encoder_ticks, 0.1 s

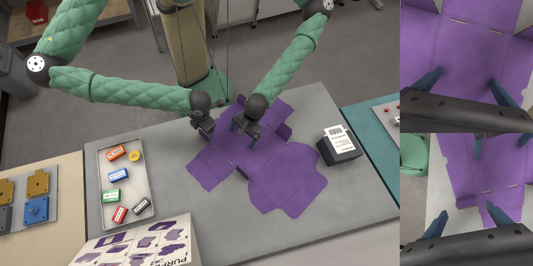R joints 62 63 -83 114 71 -79 -48, 653 -345 955, 0 0 -100, 98 17 0, 88. L joints 59 11 -84 82 62 -70 -9, 746 -208 867, 5 -27 -96, -98 -19 0, 109. Torso joints 852. Base. Camera 1020 -512 1802, -39 16 -91, 53 84 -8
2752,2763,1108,3347,2852,1149,1505,88,2721,2172,1092,2982,2756,1253,1945,109,852,0,0,2048

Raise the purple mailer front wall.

2738,2756,1102,3335,2835,1161,1505,88,2715,2169,1088,2972,2753,1261,1939,110,851,0,0,2048
